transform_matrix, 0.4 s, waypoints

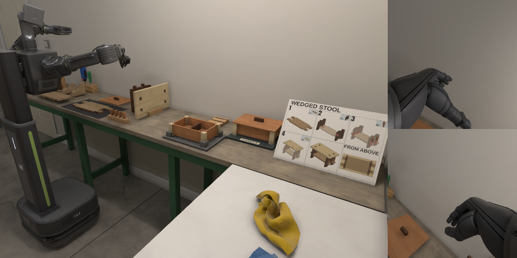R 560 -183 324, 22 41 -89, 91 24 34, 8, tips 11 29 104, 17 49 105, 3 50 105, -8 34 55, -18 33 50. L 436 251 564, 38 -92 -9, -92 -39 1, 81, tips 13 10 103, 18 -89 104, 3 -89 105, -11 -90 102, -24 -88 86. Base. Camera -692 -1652 617, 76 52 -39, 56 -83 0
right matrix: -0.350 0.910 0.224 0.560 0.881 0.238 0.408 -0.183 0.318 0.340 -0.885 0.324; gripper: 0.008; thumb: 0.011 0.029 0.104; index: 0.017 0.049 0.105; middle: 0.003 0.050 0.105; ring: -0.008 0.034 0.055; little: -0.018 0.033 0.050
left matrix: 0.040 -0.922 0.385 0.436 -0.077 -0.387 -0.919 0.251 0.996 0.007 -0.087 0.564; gripper: 0.081; thumb: 0.013 0.010 0.103; index: 0.018 -0.089 0.104; middle: 0.003 -0.089 0.105; ring: -0.011 -0.090 0.102; little: -0.024 -0.088 0.086
base: 0.000 0.000 0.000

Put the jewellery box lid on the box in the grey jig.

right matrix: -0.212 0.967 0.140 0.607 0.919 0.149 0.365 -0.061 0.332 0.207 -0.920 0.255; gripper: 0.033; thumb: 0.012 0.016 0.104; index: 0.020 0.062 0.105; middle: 0.006 0.062 0.105; little: -0.018 0.034 0.050
left matrix: 0.042 -0.922 0.384 0.436 -0.076 -0.387 -0.919 0.251 0.996 0.009 -0.087 0.564
